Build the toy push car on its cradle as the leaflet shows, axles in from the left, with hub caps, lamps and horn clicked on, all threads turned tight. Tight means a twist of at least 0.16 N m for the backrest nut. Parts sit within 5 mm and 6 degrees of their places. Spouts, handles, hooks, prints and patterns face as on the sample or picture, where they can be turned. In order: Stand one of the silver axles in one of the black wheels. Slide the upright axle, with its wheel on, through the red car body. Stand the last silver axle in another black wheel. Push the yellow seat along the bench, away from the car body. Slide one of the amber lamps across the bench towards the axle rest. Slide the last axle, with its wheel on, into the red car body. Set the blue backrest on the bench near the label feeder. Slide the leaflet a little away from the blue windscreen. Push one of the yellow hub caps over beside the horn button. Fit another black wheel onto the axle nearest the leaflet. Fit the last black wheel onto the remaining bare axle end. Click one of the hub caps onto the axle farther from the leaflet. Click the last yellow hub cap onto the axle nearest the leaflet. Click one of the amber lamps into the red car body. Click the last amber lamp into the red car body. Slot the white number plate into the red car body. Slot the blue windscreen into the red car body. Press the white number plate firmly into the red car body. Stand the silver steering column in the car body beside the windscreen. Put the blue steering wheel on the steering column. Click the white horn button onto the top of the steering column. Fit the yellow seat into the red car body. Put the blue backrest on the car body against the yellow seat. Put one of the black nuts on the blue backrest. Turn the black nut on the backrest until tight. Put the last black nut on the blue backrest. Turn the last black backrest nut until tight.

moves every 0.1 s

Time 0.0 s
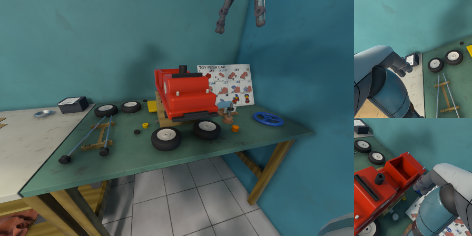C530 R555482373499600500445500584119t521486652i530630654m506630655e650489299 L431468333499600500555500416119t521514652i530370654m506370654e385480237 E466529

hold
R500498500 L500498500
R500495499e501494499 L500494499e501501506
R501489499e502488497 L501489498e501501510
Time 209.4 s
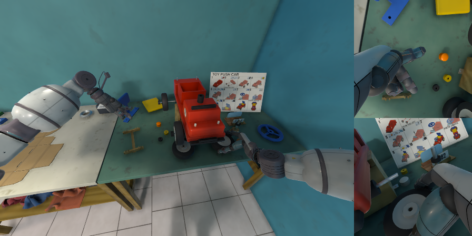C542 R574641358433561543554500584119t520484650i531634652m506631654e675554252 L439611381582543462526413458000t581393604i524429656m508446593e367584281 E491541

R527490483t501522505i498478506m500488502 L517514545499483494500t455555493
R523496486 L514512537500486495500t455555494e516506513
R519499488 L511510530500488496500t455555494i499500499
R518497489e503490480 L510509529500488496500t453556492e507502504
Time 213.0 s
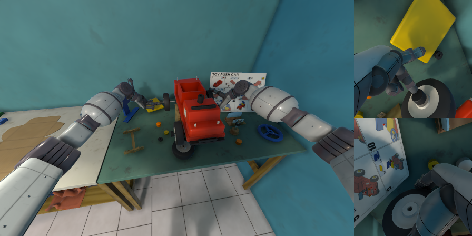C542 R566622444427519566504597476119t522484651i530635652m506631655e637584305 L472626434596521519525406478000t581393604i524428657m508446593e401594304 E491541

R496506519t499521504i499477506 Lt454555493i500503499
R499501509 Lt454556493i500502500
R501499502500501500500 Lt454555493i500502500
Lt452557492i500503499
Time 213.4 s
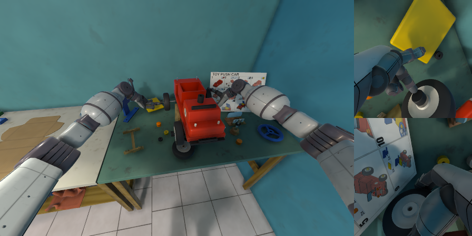C542 R565624449428519566503597475119t522484651i530634652m506631655e632584309 L472626434596520519525406478000t581393604i524427657m508446593e401594304 E491541

R500500500 Lt452557492i500503499
Lt453555493i500502500
Lt453555493i500498500
Lt453555493i500499500
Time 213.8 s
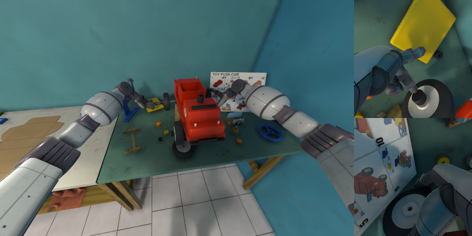C542 R565624449428519567503597475119t522484651i530634652m506631655e632584309 L472626434596520519525406478000t581393604i524427657m508446593e401594304 E491541

R500500500 Lt451557492i500503499
L499500500t453556492i501504500
Rt498521504 Lt454555491
Lt459553486i500503500
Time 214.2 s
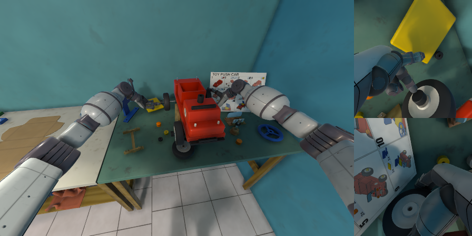C542 R565624449428519567503597475119t522484651i530634652m506631655e632584309 L471626434596520519525406478000t574396611i524427657m508446593e401594304 E491541

Lt461552486
R499499499 L502499500t462552486i500505499
R499497497500498501500 L504499500t462552485i500505499
R499497496500497501500 L505499500t460554486i499505499
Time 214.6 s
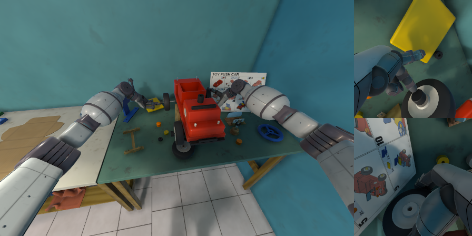C542 R564624449427519566503597475119t521484651i530634652m506631655e632585309 L472625434596520519525406478000t579393606i523425657m508446593e401594304 E491541

R500497497500497500500 L504499501t456556490i499506499
R499498498500498500500 L504499501t454556492i499507498
Lt456555494i500508498
R500500499 Lt455555493i500509498
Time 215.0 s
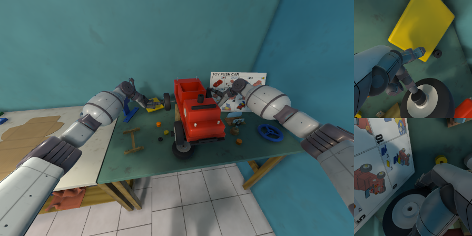C542 R564623448425519564503597475119t521484651i530634652m506631655e632584309 L473625434596521519525406478000t581392604i524429656m508446593e402593304 E491541

Lt455555493i500506499
Lt453557492i499502499
Lt453557492i499499500
Lt454555493
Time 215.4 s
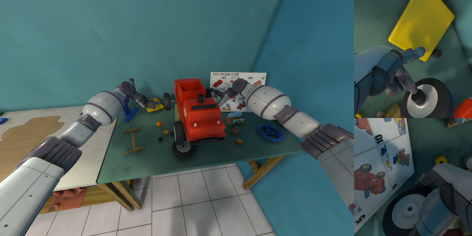C542 R564623448425519564503597475119t521484651i530634652m506631655e632584309 L473625434596521519525406478000t581393604i524430656m508446593e402593304 E491541

L500500499t454555493i499499499
Lt454555493
R500499499 Lt452557492i500501499
Lt454556492i500500499
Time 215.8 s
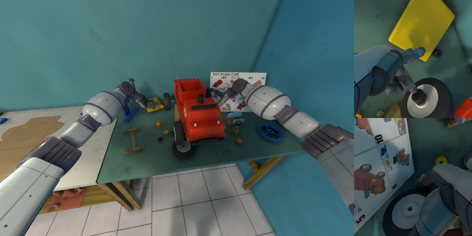C542 R564623447425519564503597475119t521484651i530634652m506631655e632584309 L473625434596521519525406478000t581393604i524428657m508446593e401594304 E491541

Rt499520504i499477506m500488501 Lt453556493
Lt454556492
R498500500 L501500500t453555493
R496501500 L503500500t453555493
R495501500 L504500501500501500500t451557491
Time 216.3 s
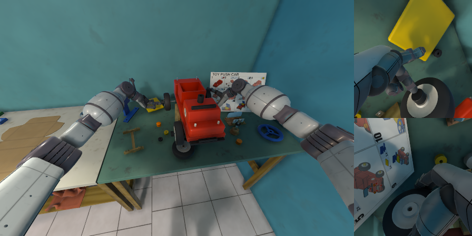C542 R563623447425519564503597475119t521484651i530634652m506631655e632584309 L474625434596521519525406478000t581393604i524428657m508446593e402594304 E491541

R495500499 Lt453556493
R495499499 Lt453555493i501502499
R495500499 L500500500t453556492i501504499
R495499499 Lt453555493i501500499
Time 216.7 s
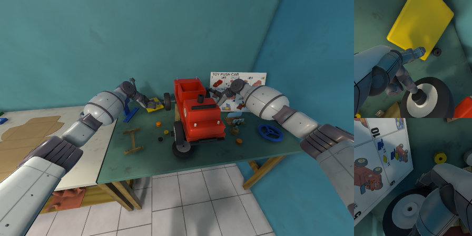C542 R561623447425519564503597475119t521484651i530634652m506631655e632585309 L475625434596520518524406478000t581393604i524430656m508446593e402593305 E491541

R495500499 Lt451557492
R495500499 Lt451557492i500498500
R496500499 Lt455554492
R496499500 Lt459552486i499500499
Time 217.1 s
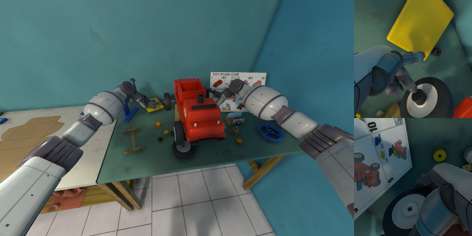C542 R559623447425519564503597475119t521484651i530634652m506631655e631585309 L475625434596521518524406478000t578394608i524428657m508446593e403593305 E491541

R497499500 Lt460552487
Lt457554491
Lt454556491i498500499
R500500500 Lt454556492i499500499
Lt455555493
L501500500t455555493
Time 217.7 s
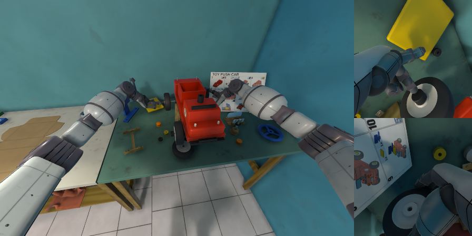C542 R558623447425519564503597475119t521484651i530634652m506631655e631585309 L475625434596521518524406478000t581393604i524429657m508446593e402593305 E491541

L505500500t454556492i499499499
Rt499519504i499476506 L508500501t453557492
L510500501t453557491i499500499
L510500502t454555493i500502499
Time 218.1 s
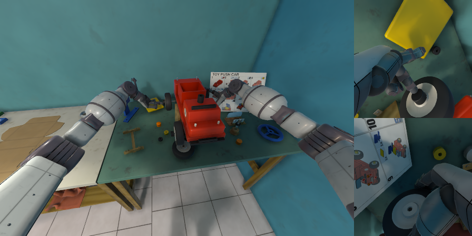C542 R558623447425519564503597475119t521483650i530634652m506630655e631585309 L477625435596521518524406478000t581393604i524429657m508446593e404594305 E491541

L510500502t452557492i500503499
L510500501t454555493i500505499
L510500501t452557492i501506499
L509500501t452557491i501507498
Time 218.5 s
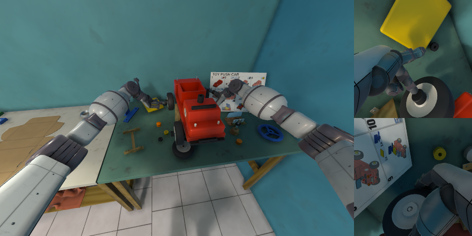C542 R558623447425519564503597475119t521483650i530633652m506630655e631585309 L481625435596521518524406478000t581393604i524431656m508446593e406594306 E491541

L507499501t453556492i501509498
L505499501t453556492i501509497
L503500501t453555493i501507498
Lt453555493i502508498
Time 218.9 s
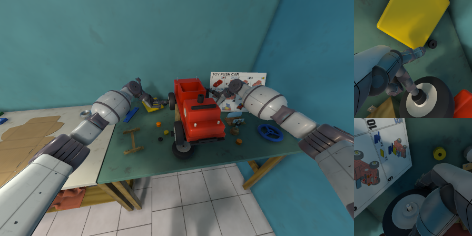C542 R558623447425519564503597475119t521483650i530633652m506630655e631585309 L484625436596521518524406478000t581393604i525436655m508446593e408594307 E491541

Lt451557492i501500500
Lt451557491i500499500
Lt453555493i499496501
Rt500514504i500484505m500492501 L498500499t453555493
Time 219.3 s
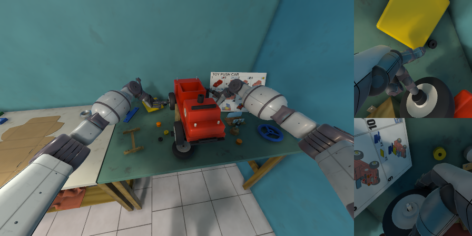C542 R558623447425519564503597475119t521483650i530633652m506630655e631585309 L484625436596521518524406478000t581393604i525432656m508446593e408594307 E491541

Rt500504501i500495501m500498500 L489500498t453556492
Rt500500501i500501500m500501500 L478499496499499500500t451557492i501501500
Rt500501500 L465499495t451557492e480497491
Rt500500501i500501499m500501499 L459500493t454555491i500502500e477496489
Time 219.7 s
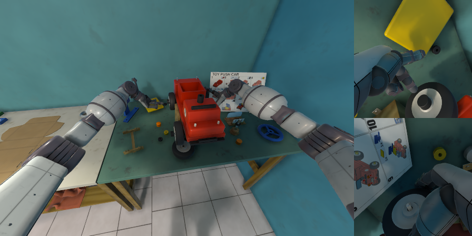C542 R558623447425519564503597475119t521481650i531636651m506632655e631585309 L475625434596521519525405479000t576395610i524427657m508446593e403594305 E491541

Rt500500501 L457500493t460552486
Rt500497499i500502498m500503497 L463500494t460553484i500504499
Rt500495498i499506496m500507495 L473500496t459554485i500504499
Rt501493495i499509492m500511492 L483500497t457554491i499503499
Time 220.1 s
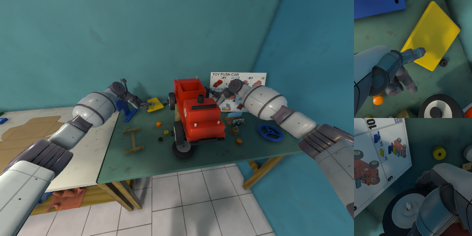C542 R558623447425519564503597475119t521479649i531637650m506634653e631585310 L461625432596521519525405479000t580393605i524428657m508446593e396593301 E491541

Rt500493495i499509493m500510493 L492500499t455555493
R501500497t500497497i500504497m500505497 Lt455555493i499501500
R502497487t500501500i500500501m500500501 L500500500t455555493
R505493477500499501500i500497503m500497503 Lt454555493
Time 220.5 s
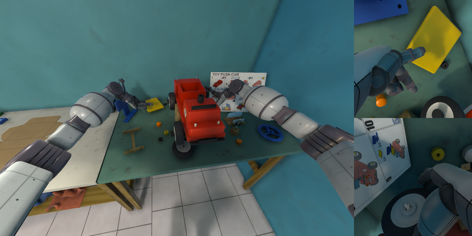C542 R559623445425519564503597475119t521473645i530645644m506644646e633585308 L458625432596521519524405479000t581392604i524427657m508446593e395593300 E491541

R510489475i500497503 Lt454555493
R517486481500499500500i500497502 Lt454555493i500503499
R525481491500499499500t500501500i500497502e517486489 Lt452557492
R532478499500498498500e513483494 Lt452557492i500504499
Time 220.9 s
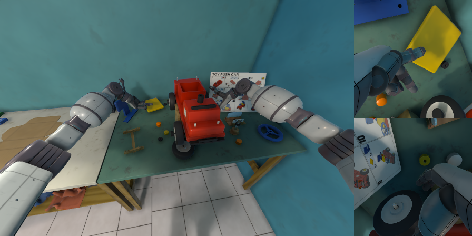C542 R565617437425519563503597475119t522475646i530642647m506641648e642582301 L458625432596521519525405479000t581392604i524429656m508446593e394593301 E491541

R538471507500498498500 Lt454555493i500502500
R542466511 Lt454555493
R544465513 Lt454556492
R544466512 Lt452557492i500502500
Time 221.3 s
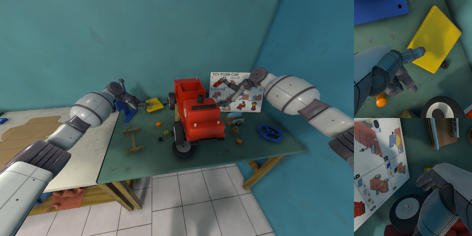C542 R583604440424520562506597475119t522476646i529640647m506641648e644575301 L458625432596521519525405479000t581392604i524427657m508446593e395593301 E491541

R541465509499501501500 Lt452557492
R535466505499502502500 Lt453556493
R526473502 Lt453555493
R516483500500501501500e504490499 Lt453556492
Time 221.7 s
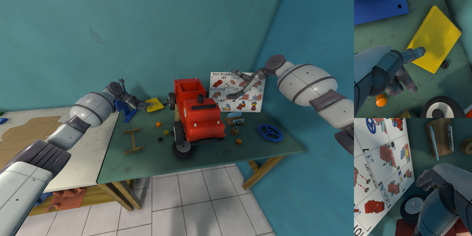C542 R597590443425519563503597474119t522475646i529640647m506641648e645570302 L458625432596521519525405479000t581393604i524427657m508446593e395593301 E491541

R507492500 Lt451557492
Lt451557491i501502500
Lt455555491i500502500
Lt459553486
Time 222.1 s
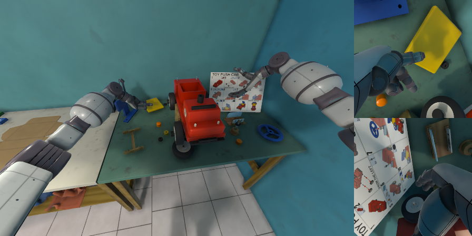C542 R599588443425519563503597474119t522475646i529640647m506641648e646568302 L458626432596521519525405479000t575395610i523426657m508446593e395593300 E491541

Lt460552487i500504499 B499501500
Lt457554491i499503499 B493504500
Lt455555493 B482510500
R499497498 Lt453556492i499501500 B469517501
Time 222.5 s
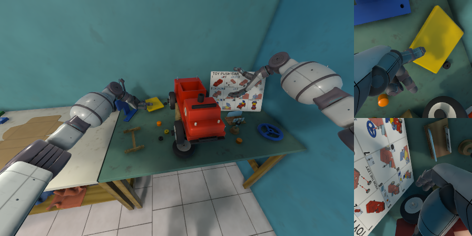C542 R599589442425519563503596474119t522475646i529640647m506641648e645568300 L458626431596521519525405479000t581393604i524429657m508446593e394593299 E491541

Lt453557492i499500499 B458523501
Lt454556492i500501500 B450528501
Lt454556493i500503499 B446530500
Lt454555493 B445530501
